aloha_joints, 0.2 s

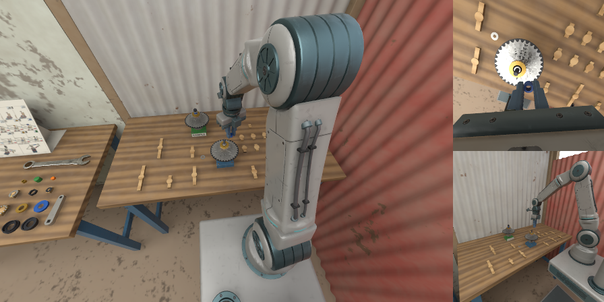R joints -9 16 0 115 0 49 -18, 487 64 212, 1 0 -100, 45 -89 1, 16. Torso joints 568. Base. Head -7 52. Camera -2 141 732, 61 -7 -79, -12 -99 0
[-0.154, 0.275, -0.006, 2.003, -0.003, 0.855, -0.312, 0.15, 0.568, 0.000, 0.000, 0.000, -0.119, 0.914]

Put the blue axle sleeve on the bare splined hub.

[-0.185, 0.300, 0.017, 1.986, -0.001, 0.845, -0.296, 0.00, 0.568, 0.000, 0.000, 0.000, -0.118, 0.914]
